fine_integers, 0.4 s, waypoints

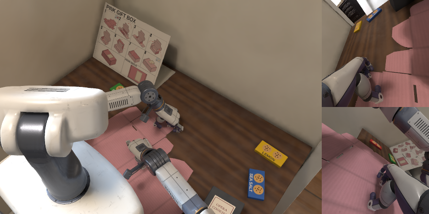R 358 190 766, 5 19 -98, 26 95 20, 31, tips 16 15 107, 16 78 108, 6 44 74, -10 40 66, -21 39 60. L 541 188 760, -6 11 -99, -47 87 12, 30, tips 16 -16 107, 16 -78 107, 6 -44 74, -10 -40 66, -21 -39 60. Base. Camera -14 -301 1866, 45 42 -79, 67 -74 -1
35768,18970,76572,4134,30793,3059,3063,1579,1537,10704,1606,7842,10755,599,4359,7429,-977,4022,6613,-2135,3926,5972,54063,18765,75964,7579,-30141,-1821,3037,1609,-1555,10715,1588,-7820,10729,604,-4364,7436,-959,-4007,6589,-2123,-3936,5960,0,0,0

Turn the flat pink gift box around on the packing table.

35837,18895,75672,4167,30781,3049,3096,1672,1451,10704,1545,7864,10740,599,4287,7432,-982,4030,6541,-2153,3854,5973,53963,19958,75804,7715,-30116,-1827,3146,1599,-1505,10699,1501,-8045,10812,605,-4328,7464,-963,-4005,6653,-2106,-3936,5973,0,-11,2
